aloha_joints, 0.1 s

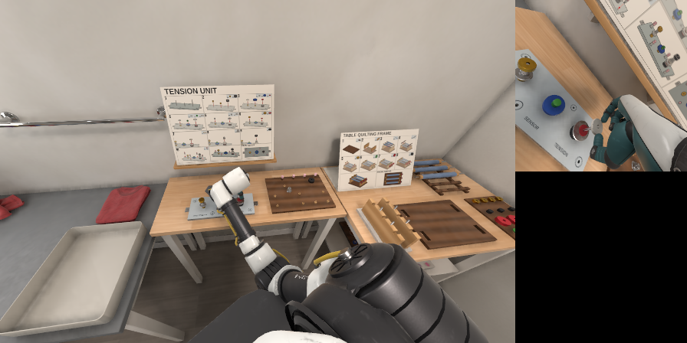R joints 19 0 97 -22 -82 16, 517 -303 890, -5 -18 -98, 92 -38 3, 13, tips 17 27 107, 18 65 108, 6 44 68, -10 41 60, -22 40 54. Torso joints 375. Base. Head -37 41. Camera 70 -53 1483, 59 -45 -67, -60 -80 1
[0.333, 0.002, 1.696, -0.388, -1.424, 0.271, 0.13, 0.017, 0.027, 0.107, 0.018, 0.065, 0.108, 0.006, 0.044, 0.068, -0.010, 0.041, 0.060, -0.022, 0.040, 0.054, 0.375, 0.000, 0.000, 0.000, -0.642, 0.719]

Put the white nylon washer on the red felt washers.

[0.336, -0.037, 1.662, -0.496, -1.396, 0.244, 0.09, 0.017, 0.029, 0.106, 0.017, 0.061, 0.107, 0.006, 0.044, 0.067, -0.010, 0.041, 0.060, -0.021, 0.040, 0.053, 0.375, 0.000, 0.000, 0.000, -0.642, 0.719]
